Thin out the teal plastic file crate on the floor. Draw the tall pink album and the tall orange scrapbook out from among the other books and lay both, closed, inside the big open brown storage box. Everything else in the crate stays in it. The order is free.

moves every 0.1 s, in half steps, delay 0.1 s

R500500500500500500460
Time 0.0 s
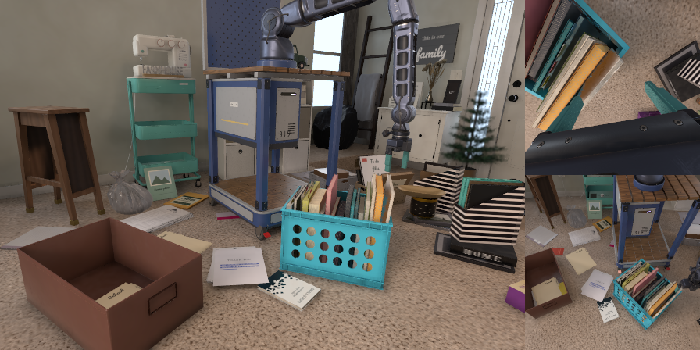C515 R644579568500600500583500556110e625398583

R496500499500504500460
R490500499500512500460
R484502498500524500500
R476502497500534500500
R472504496500542500460
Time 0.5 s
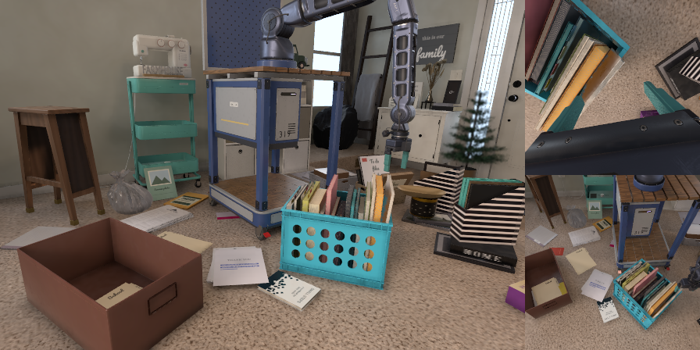C515 R643579568500600500586500551096e625398583

R468502496500546500460
R468502496500548500460
R466502495500548500466
R466504495500550500500
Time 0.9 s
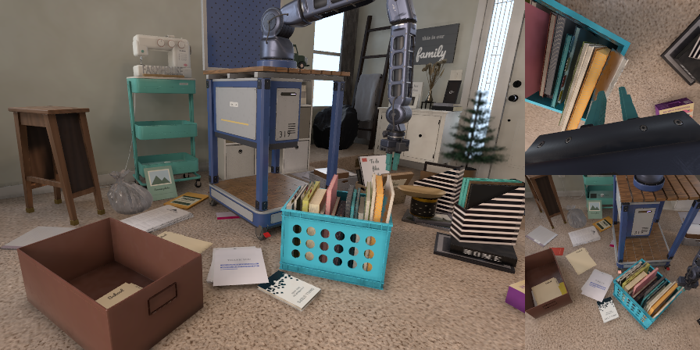C515 R639580568500600500596500529015e623397581

R466504495500550500500
R466504495500550500500
R466504495500548500500
R466504495500548500500
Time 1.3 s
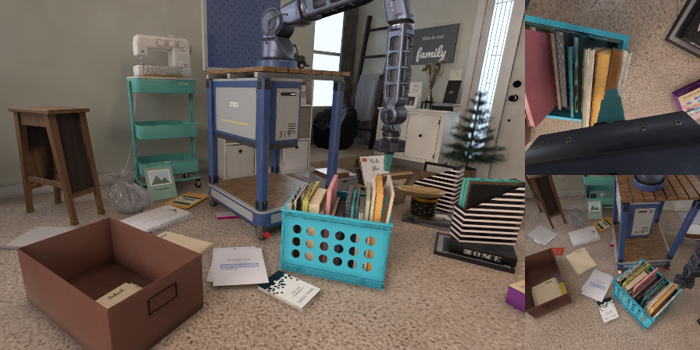C515 R634580567500600500600500506000e621398579

R468504496500546500500
R472502496500542500500
R478502497500534500500
R484500498500522500500
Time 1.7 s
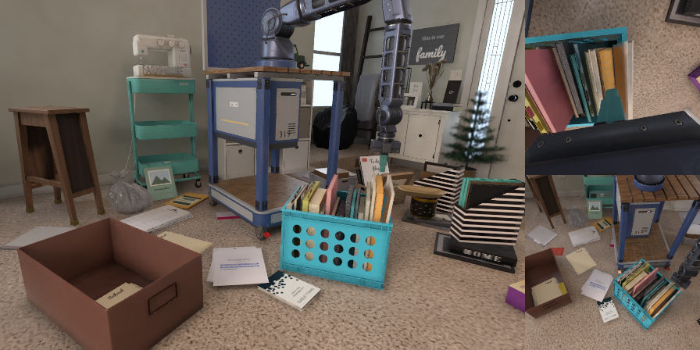C515 R628581566500600500597500477000e619398576

R492500499500512500500
R496500499
hold
hold
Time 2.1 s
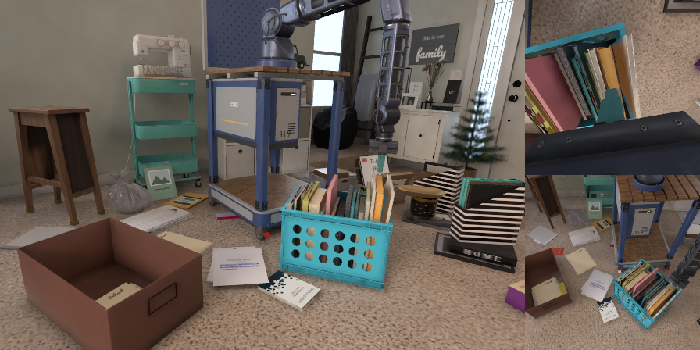C515 R627581566500600500594500467000e618398574

R502514502
R503528505
R505538507500502500500
R505538507
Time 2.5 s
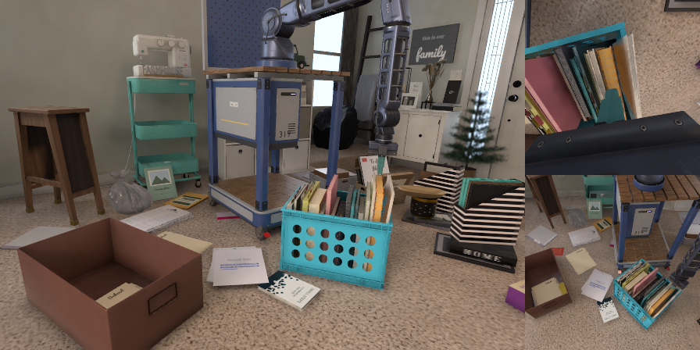C515 R627584566500600500594500467000e618400574

R503532505
R502528502
hold
hold
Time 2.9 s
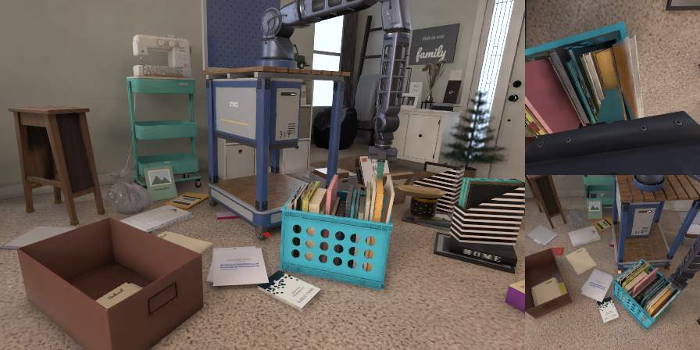C515 R627589567500600500594500466000e619405574

hold
hold
R500500500
R500496500
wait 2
R500496500
R500498500500500500513
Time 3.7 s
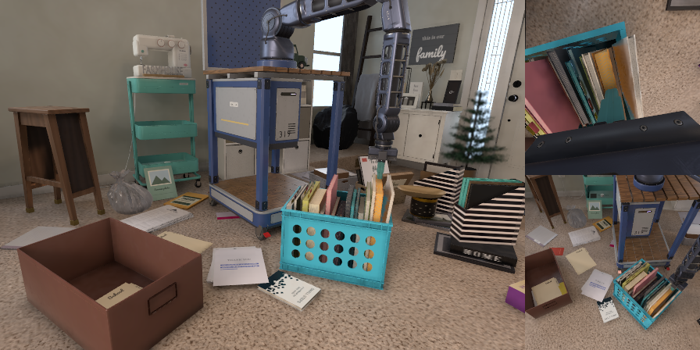C515 R627589567500600500594500466000e619405574

hold
hold
hold
hold
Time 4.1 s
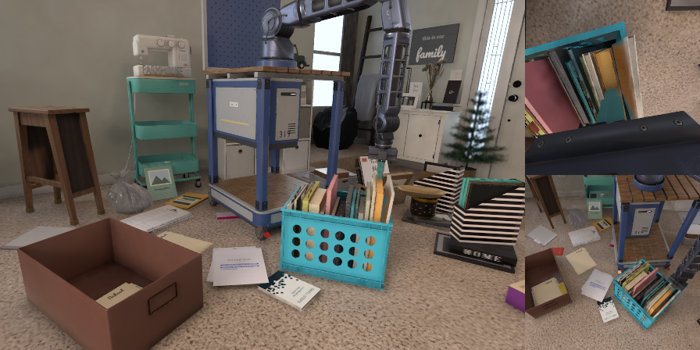C515 R627589567500600500594500466008e619405574

hold
R500498500500500500506
hold
R500500500500500500506
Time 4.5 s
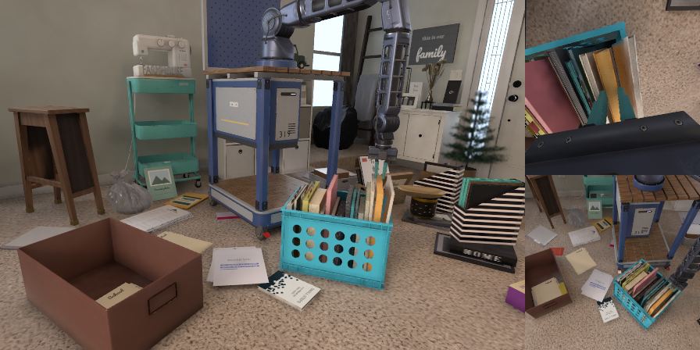C515 R627589567500600500594500466019e619405574

R500500500
R500500500500500500506
hold
hold
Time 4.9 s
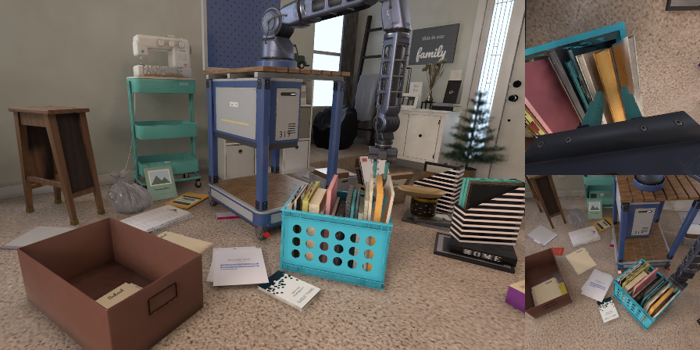C515 R627589567500600500594500466031e619405574

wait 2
R500512500
R500524500
R498534502
R498534502
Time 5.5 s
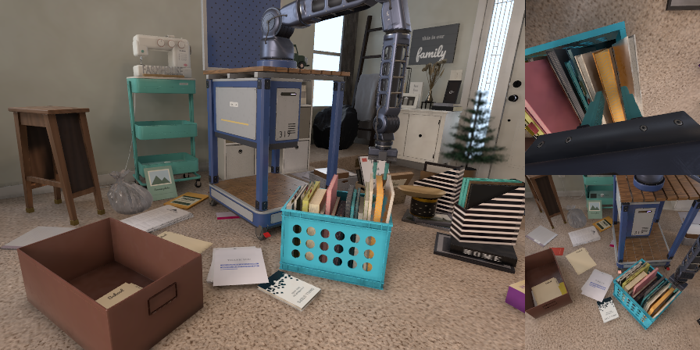C515 R627590567500600500594500466031e619406574

R498524502
R500514500
hold
hold
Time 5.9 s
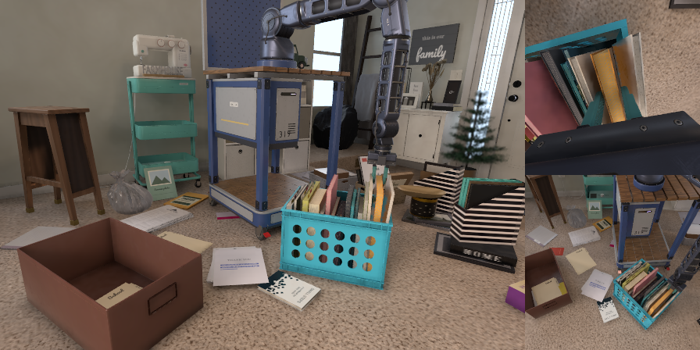C515 R627594567500600500594500466031e619411574

hold
R500500500500500500469
hold
hold
hold
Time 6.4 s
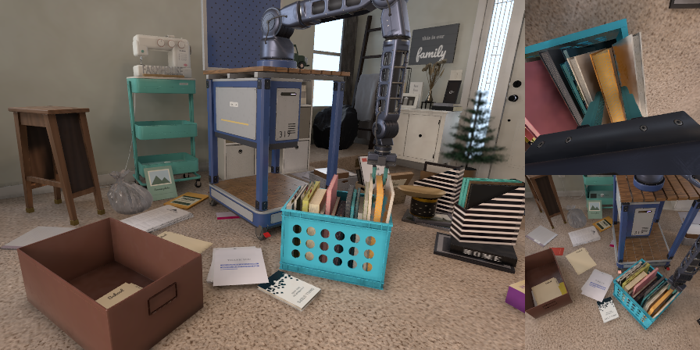C515 R627595567500600500594500466024e619411573

hold
hold
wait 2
R500476500
R500450500
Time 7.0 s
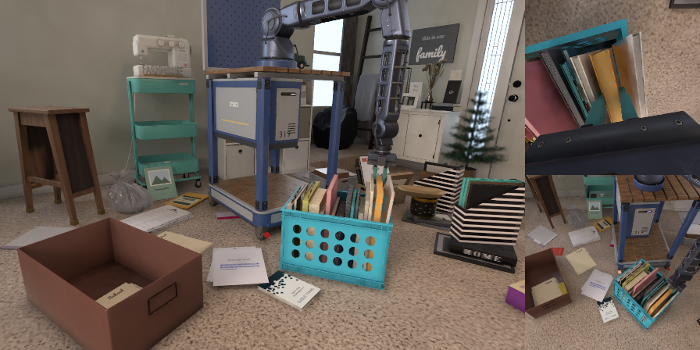C515 R627595567500600500594500466023e619411573

R500422498
R500404500
R500384500
R500366500
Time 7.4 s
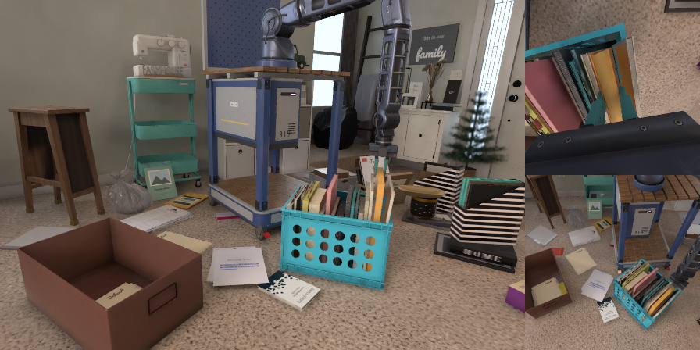C515 R627583567500600501594500466023e618402574

R500354498
R500348500
R500344500
R500344500
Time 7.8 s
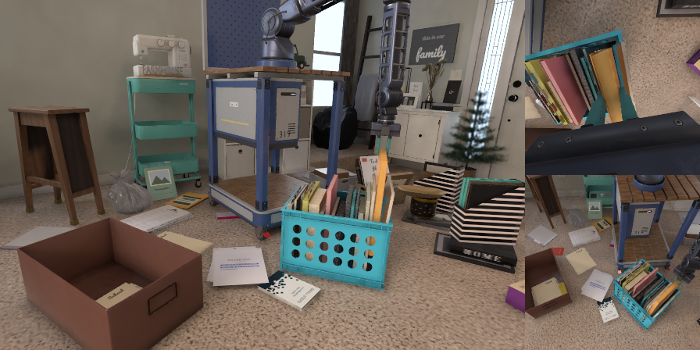C515 R627564567500600501594500466023e616381579

R500344498
R500344500
R502344500
R500344500
